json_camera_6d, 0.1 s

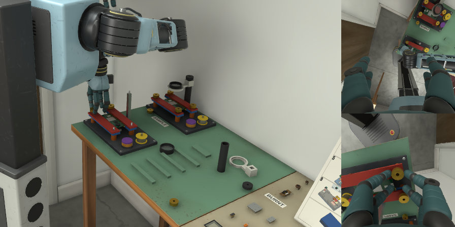R -263 -22 1536, -8 89 45, -43 -44 79, 23, tips 19 -20 132, 19 19 132, -19 17 131, -19 -17 131. L -258 -384 1430, -8 89 45, 86 29 -42, 112, tips 19 66 131, 19 -66 131, -19 -66 131, -19 66 131. Base. Camera 759, 8 -89 -45
{"right": {"position": [-0.263, -0.022, 1.536], "rotation": [-0.899, 0.126, -0.418, -0.429, -0.436, 0.791], "gripper": 0.023, "thumb": [0.019, -0.020, 0.132], "index": [0.019, 0.019, 0.132], "middle": [-0.019, 0.017, 0.131], "ring": [-0.019, -0.017, 0.131]}, "left": {"position": [-0.258, -0.384, 1.430], "rotation": [0.503, -0.350, 0.790, 0.860, 0.289, -0.419], "gripper": 0.112, "thumb": [0.019, 0.066, 0.131], "index": [0.019, -0.066, 0.131], "middle": [-0.019, -0.066, 0.131], "ring": [-0.019, 0.066, 0.131]}, "base": [0.000, 0.000, 0.000]}

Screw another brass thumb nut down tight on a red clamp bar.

{"right": {"position": [-0.262, -0.021, 1.536], "rotation": [-0.925, 0.098, -0.368, -0.371, -0.442, 0.816], "gripper": 0.006, "thumb": [0.019, -0.008, 0.127], "index": [0.019, 0.006, 0.126], "middle": [-0.019, 0.005, 0.125], "ring": [-0.019, -0.004, 0.126]}, "left": {"position": [-0.258, -0.384, 1.431], "rotation": [0.503, -0.350, 0.791, 0.860, 0.290, -0.419], "gripper": 0.112, "thumb": [0.019, 0.066, 0.131], "index": [0.019, -0.066, 0.131], "middle": [-0.019, -0.066, 0.131], "ring": [-0.019, 0.066, 0.131]}, "base": [0.000, 0.000, 0.000]}
